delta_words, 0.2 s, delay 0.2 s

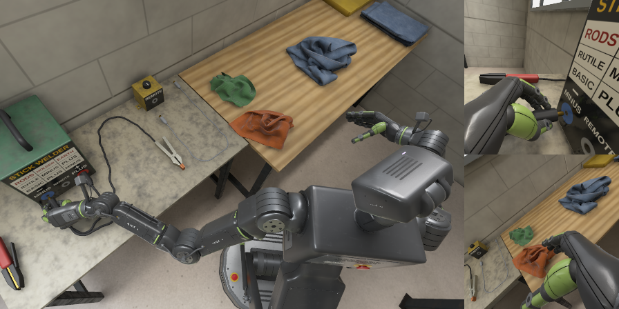R 502 689 497, -84 53 4, 14 15 98, 96, tips 15 -12 123, 21 106 124, 4 106 125, -13 107 122, -28 104 102. L -482 956 265, -62 66 43, 68 18 71, 16, tips 14 -29 125, 26 -58 126, 6 -62 127, -10 -43 55, -22 -42 51. Base. Camera 1022, 12 88 46, 99 -13 0

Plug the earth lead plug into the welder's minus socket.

R right 0 tipaway 0 L left 9 away 10 tipaway 0 close 15t509445467i493526487m499530483r500500500l500500500 B500500500
